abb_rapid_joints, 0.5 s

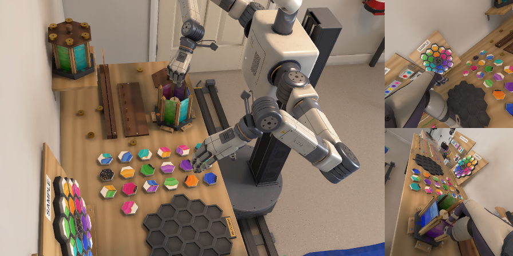R joints 111 41 -111 133 61 -40 53, 416 -13 133, 8 11 -99, 57 81 14, 0, tips 15 37 125, 17 51 125, 6 45 63, -10 43 56, -22 42 51. L joints 89 93 -53 105 92 -89 13, 429 499 308, 0 0 -100, -100 0 0, 96, tips 15 12 123, 21 -106 124, 4 -106 125, -13 -107 122, -28 -104 102. Torso joints 625. Base. Camera 732 1134 1197, -22 -64 -74, -97 21 11
T_ROB_R: MoveAbsJ [111.3,41.5,-111.3,133.0,61.4,-40.2,53.3], vmax, fine, tool0;
T_ROB_R: g_MoveTo 0.0;
T_ROB_R: Set_thumb [14.6,36.7,124.8];
T_ROB_R: Set_index [16.6,51.2,125.5];
T_ROB_R: Set_middle [6.2,45.0,62.5];
T_ROB_R: Set_ring [-10.3,42.5,56.2];
T_ROB_R: Set_little [-22.0,42.2,50.8];
T_ROB_L: MoveAbsJ [89.0,93.0,-52.9,105.2,91.6,-88.7,12.8], vmax, fine, tool0;
T_ROB_L: g_MoveTo 96.0;
T_ROB_L: Set_thumb [15.1,12.0,123.1];
T_ROB_L: Set_index [21.1,-105.7,124.2];
T_ROB_L: Set_middle [4.0,-106.2,125.3];
T_ROB_L: Set_ring [-12.5,-106.9,121.5];
T_ROB_L: Set_little [-28.1,-104.4,102.2];
Set_torso [625.2];
Set_base [0.0,0.0,0.0];

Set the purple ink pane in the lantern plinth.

T_ROB_R: MoveAbsJ [111.3,41.5,-111.3,133.0,61.4,-40.2,53.4], vmax, fine, tool0;
T_ROB_R: g_MoveTo 7.2;
T_ROB_R: Set_thumb [14.6,32.4,124.7];
T_ROB_R: Set_index [15.0,62.0,125.6];
T_ROB_R: Set_middle [6.2,44.0,68.5];
T_ROB_R: Set_ring [-10.2,40.4,64.8];
T_ROB_R: Set_little [-21.0,39.7,57.2];
Set_base [0.0,-0.2,0.0];
